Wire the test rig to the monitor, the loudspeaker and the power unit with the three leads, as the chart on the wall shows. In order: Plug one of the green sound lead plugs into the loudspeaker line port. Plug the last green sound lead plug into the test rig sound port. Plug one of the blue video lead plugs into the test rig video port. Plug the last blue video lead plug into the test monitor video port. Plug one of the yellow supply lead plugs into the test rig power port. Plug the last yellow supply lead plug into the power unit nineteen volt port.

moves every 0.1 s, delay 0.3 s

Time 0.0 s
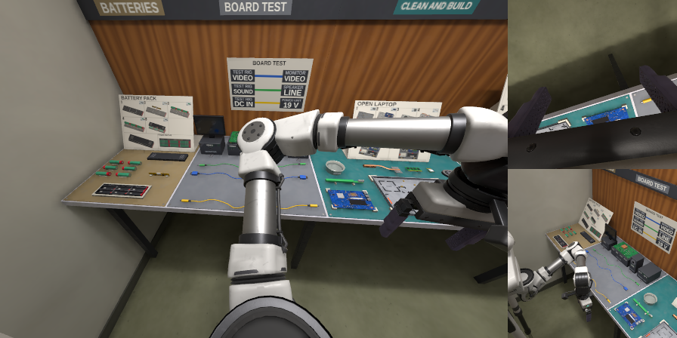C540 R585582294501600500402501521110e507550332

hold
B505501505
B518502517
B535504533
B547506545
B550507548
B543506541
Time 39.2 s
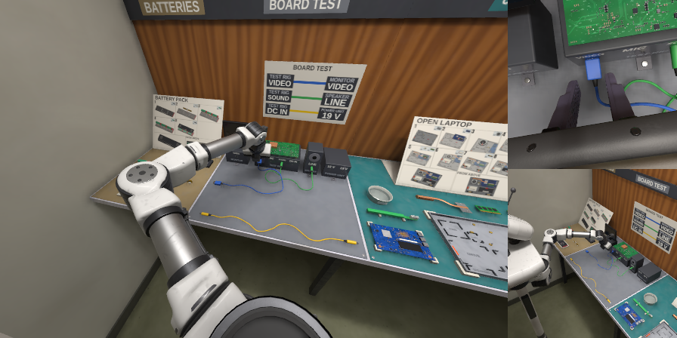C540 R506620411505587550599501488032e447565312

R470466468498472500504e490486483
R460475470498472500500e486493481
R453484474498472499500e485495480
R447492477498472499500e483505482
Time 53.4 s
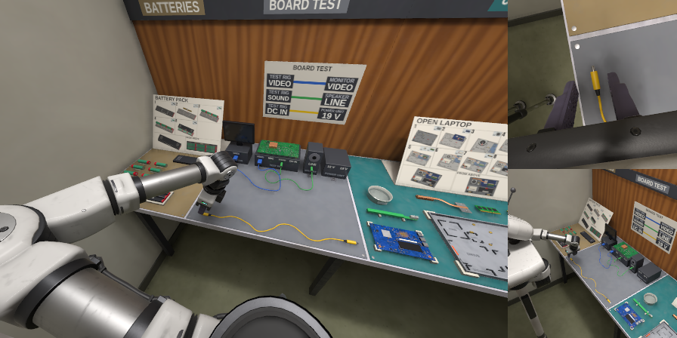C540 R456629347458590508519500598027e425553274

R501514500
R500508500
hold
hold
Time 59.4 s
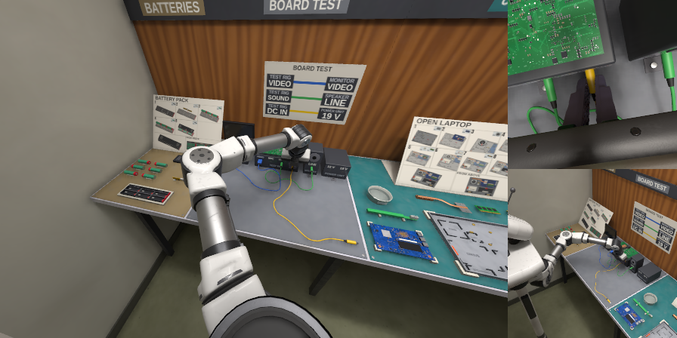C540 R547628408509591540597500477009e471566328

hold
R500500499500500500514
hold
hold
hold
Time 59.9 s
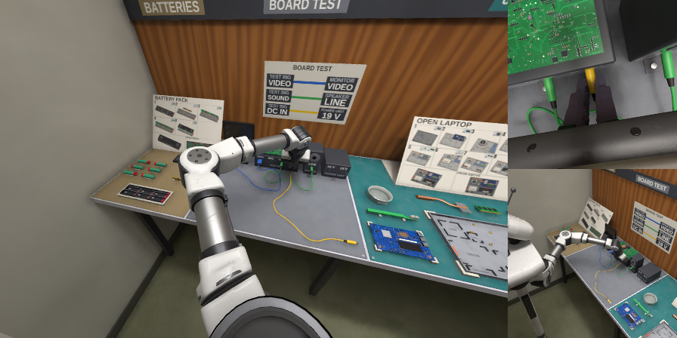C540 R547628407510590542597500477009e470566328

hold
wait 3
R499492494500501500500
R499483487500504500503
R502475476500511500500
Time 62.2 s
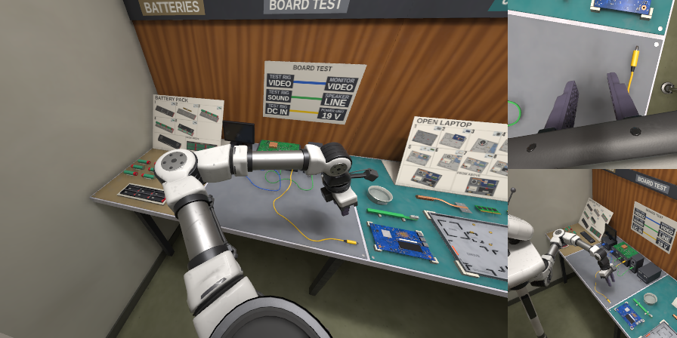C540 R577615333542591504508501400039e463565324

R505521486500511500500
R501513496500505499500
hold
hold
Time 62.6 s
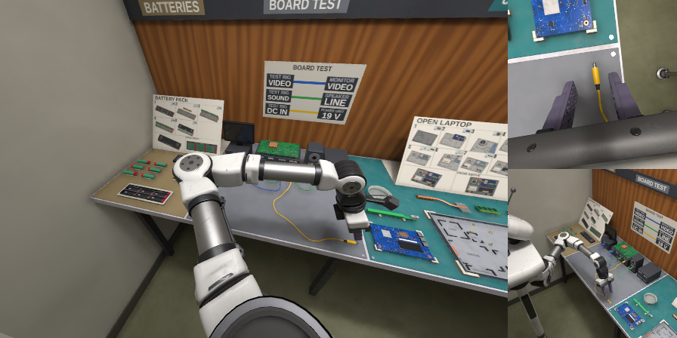C540 R582624321541591493483500402040e468571328

hold
hold
R501509501500500501490
R502518501500501501487
R502524501
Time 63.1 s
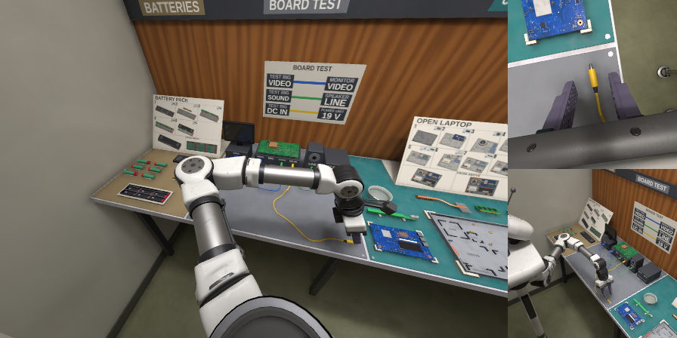C540 R583625321542590492481500402040e468572328

R501525501
R501521501
R500515500
R500507500
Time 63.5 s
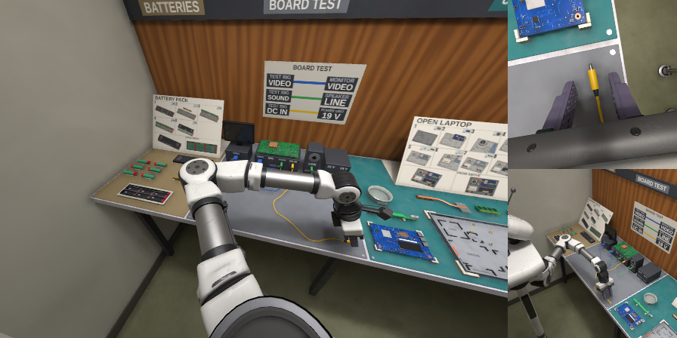C540 R583633321541591491480500402028e469576328

R500502500
R500500500
R500500500500500500473
hold
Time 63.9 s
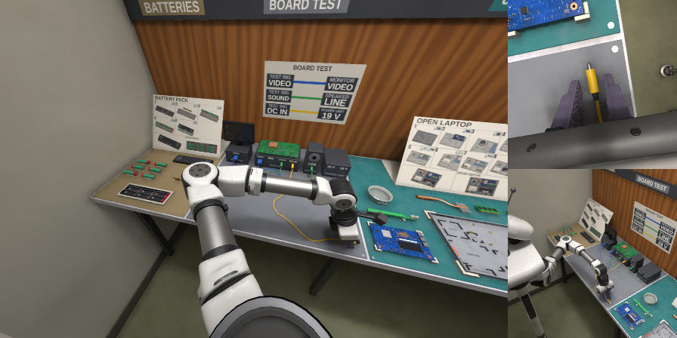C540 R583638321541591492480500402027e469578329

hold
hold
hold
hold
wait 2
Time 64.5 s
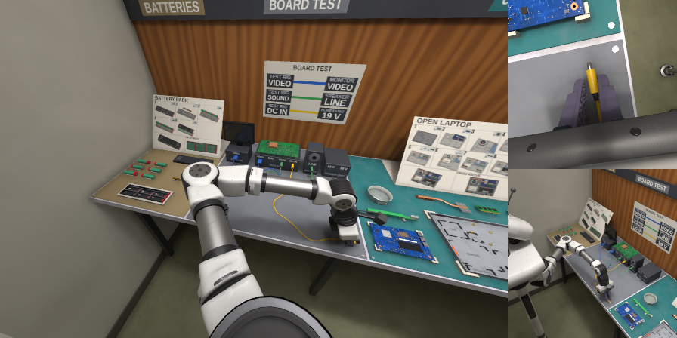C540 R583637321541591492480500402010e469578329

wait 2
R500493501500496500500
R501487502500490500500e498493499
R501482505500482500500e500487499
R502481509500475501500e502482500
R503480514500471501500e507477501
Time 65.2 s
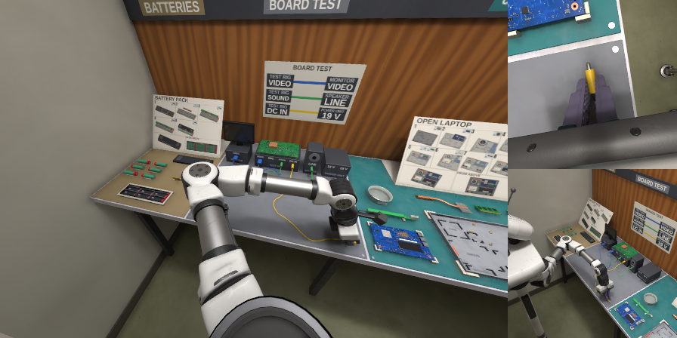C540 R583636322541591493484500401009e469576328

R505484517500470501500e511482503
R506485523501469500500
R507489526501468501500
R508492530500468501500
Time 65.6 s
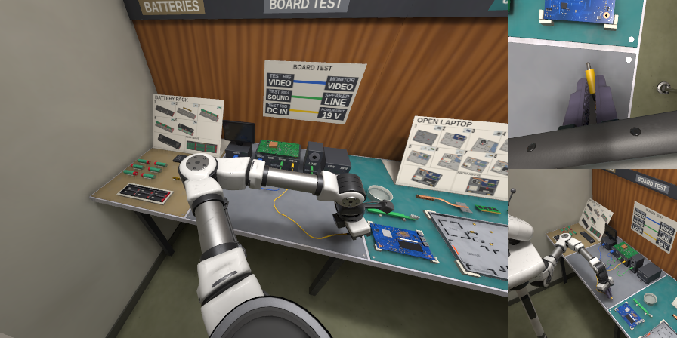C540 R584628326540591507519500402009e471568329

R509495533500469500500
R509498536500469500500
R510499539501469500500
R513499545501469501500
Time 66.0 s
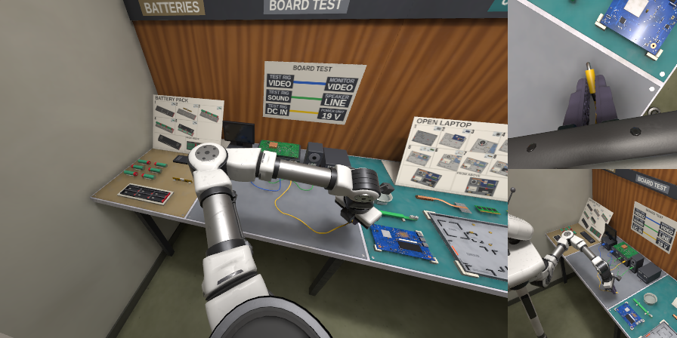C540 R587624337532592524560500420009e479563331

R514500550500471501500
R516500553500475500500
R516501554501481500500
R517504552501487500500
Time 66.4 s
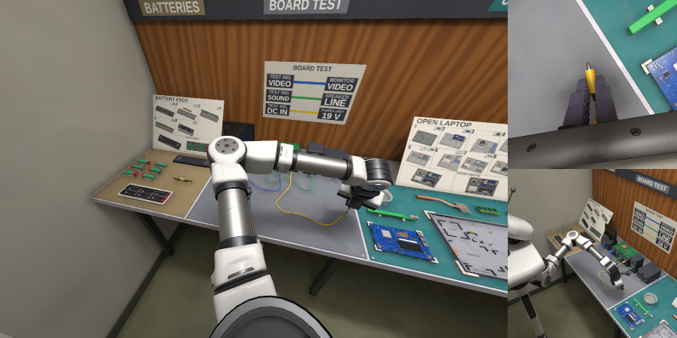C540 R592624354519592535588501452009e493561334

R516507548500492500500
R512510537
R507511524
R503508512501500499500
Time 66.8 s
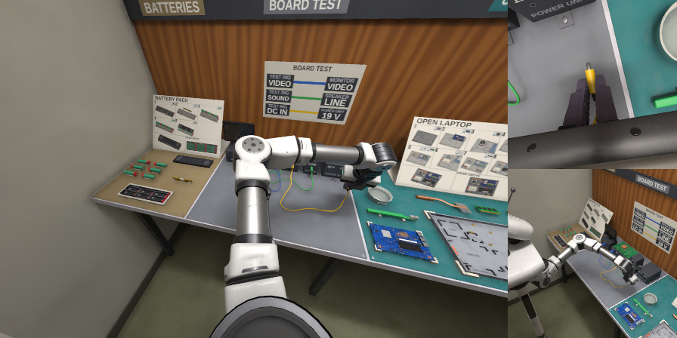C540 R598625376509592539597501476009e506564336

hold
hold
hold
hold
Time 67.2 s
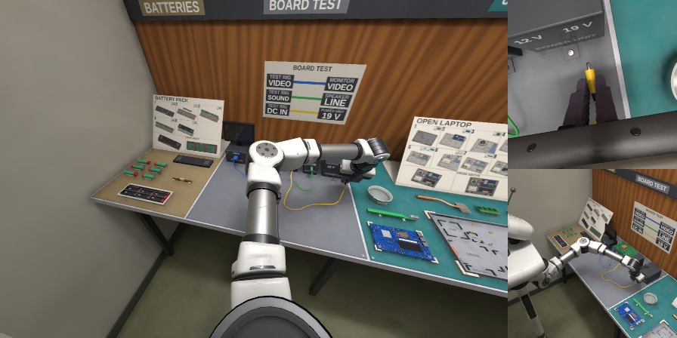C540 R600628385508592539598500478009e509567336

R502499508500501500500
R504499515
R504499518
R504499516500501499500
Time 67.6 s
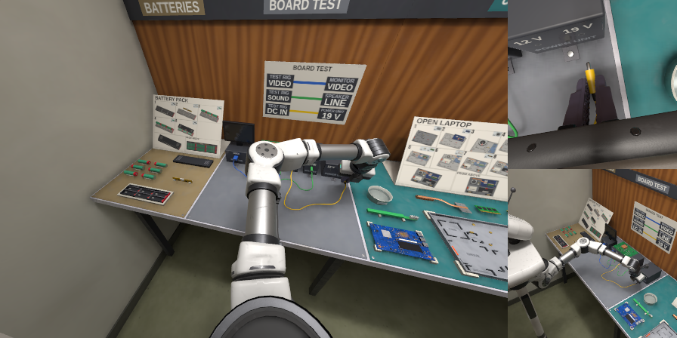C540 R600628386509591539598500478009e509567336

R503499513
R503500510
R502500509
R503500510
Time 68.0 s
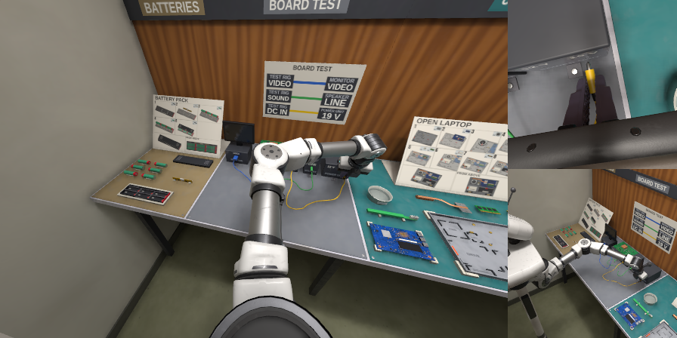C540 R602628392510592539597500477009e512568336

R504500512
R504500513
hold
hold
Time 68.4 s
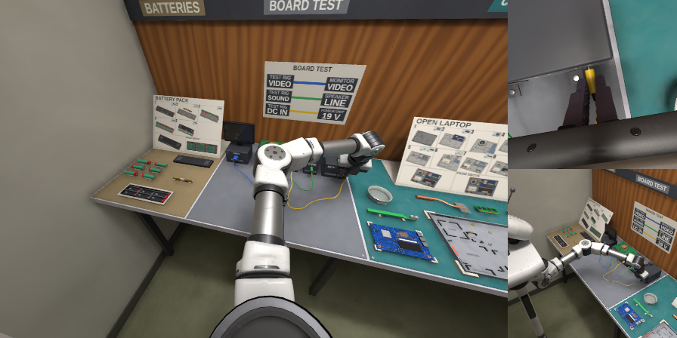C540 R602628395509592537597500477009e515569336

R502500506
R501500503
R501500500
R500499499
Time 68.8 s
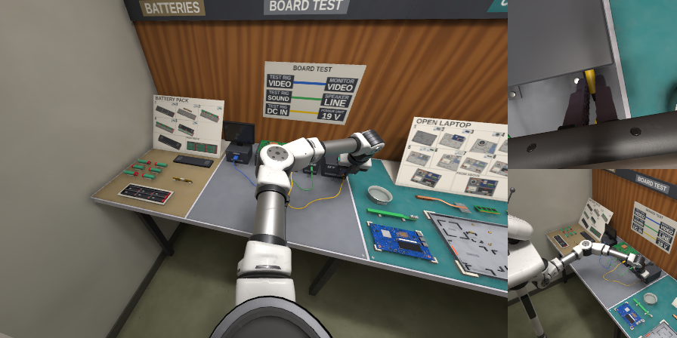C540 R602628395508592537597500477009e516569336

hold
R501499499
hold
hold
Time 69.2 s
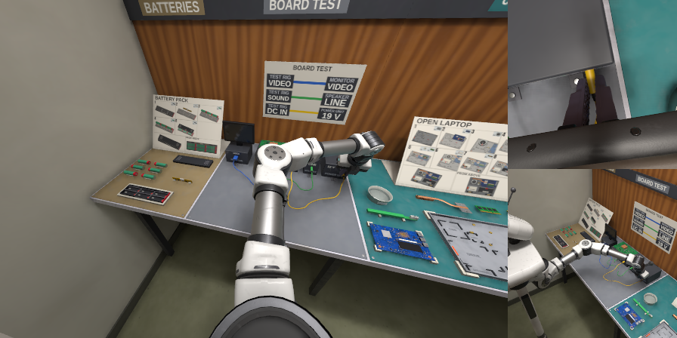C540 R602628395509592539597500477009e514569336

R500499499500500500514
hold
hold
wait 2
R500501500
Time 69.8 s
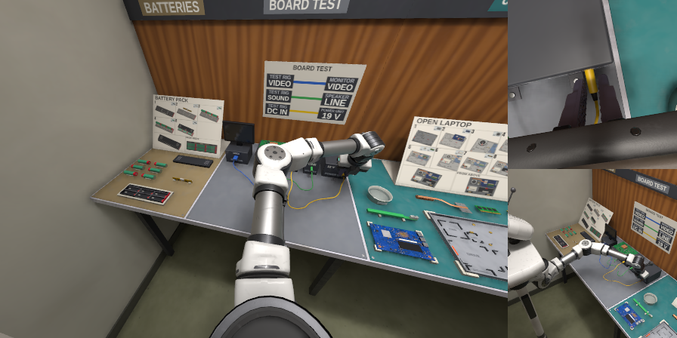C540 R602627395509592539597500477023e514569336

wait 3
R499492494
R497484488500500500513
R494474478
R491470469500500501540
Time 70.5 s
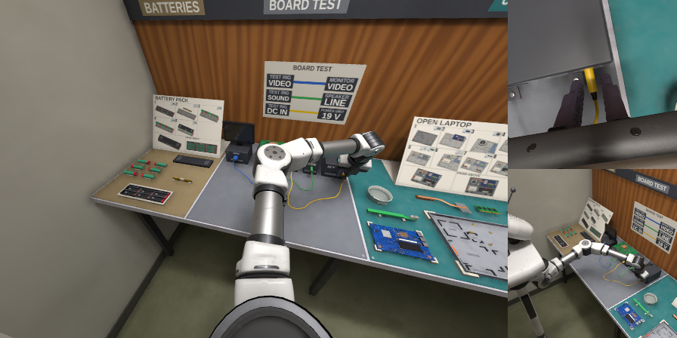C540 R602627394509592539597500477023e513568336

R491467461500500500540
R489470457500500500540
R489473457500500500533
R490477459
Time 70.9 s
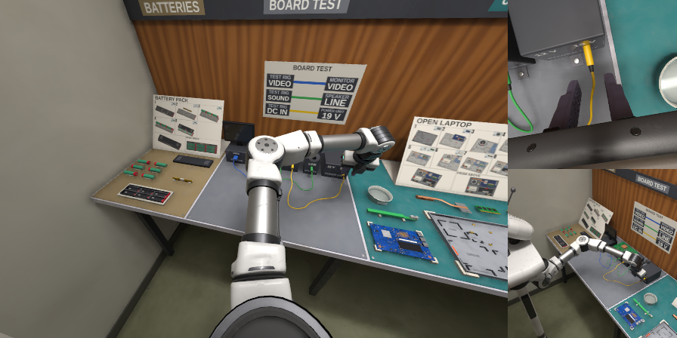C540 R600615382510591540597500477044e507560335

R492483467
R494488477499500501500
R497494488
hold
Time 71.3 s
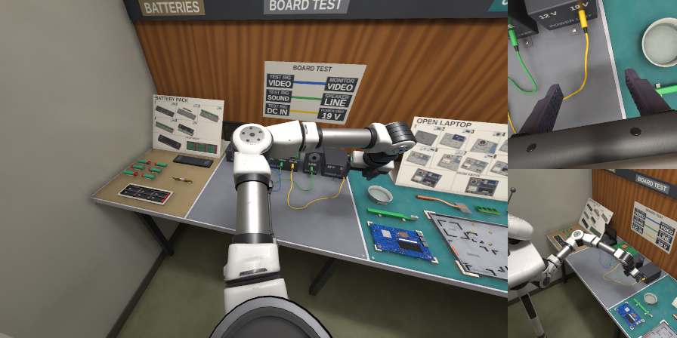C540 R596605366510591540597500477077e500552333

hold
hold
hold
hold
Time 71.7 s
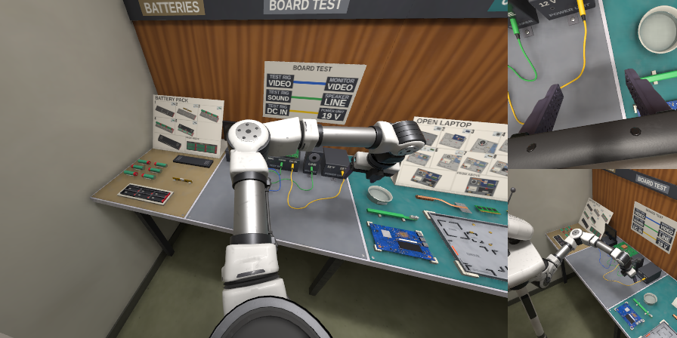C540 R595604363509591539597500477077e500551332

hold
hold
hold
hold
